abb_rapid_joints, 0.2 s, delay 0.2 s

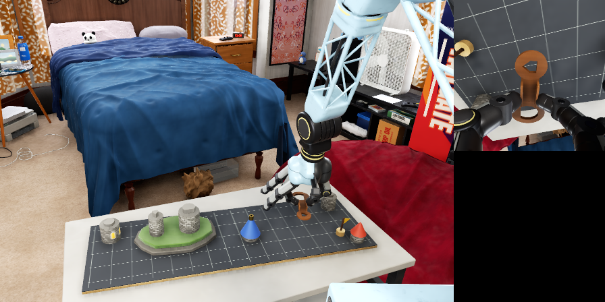R joints -23 39 -7 117 -5 9 -65, 684 158 94, 27 -1 -96, 5 100 0, 18, tips 0 -23 175, 30 104 172, 0 19 177, -30 108 170. Torso joints 563. Camera -224 386 706, 89 -1 -45, 0 -100 2
MoveAbsJ [-22.6,39.1,-7.4,117.3,-4.7,9.0,-65.4], vmax, fine, tool0;
g_MoveTo 18.3;
Set_thumb [0.0,-22.6,175.3];
Set_index [30.3,104.1,171.8];
Set_middle [0.0,19.0,177.5];
Set_ring [-30.3,108.0,170.3];
Set_torso [563.2];

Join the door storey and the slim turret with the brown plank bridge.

MoveAbsJ [-35.8,37.4,-11.7,113.7,-12.8,19.1,-32.5], vmax, fine, tool0;
g_MoveTo 3.6;
Set_thumb [0.0,-11.2,171.3];
Set_index [30.3,96.1,175.6];
Set_middle [0.0,0.6,170.5];
Set_ring [-30.3,100.2,174.2];
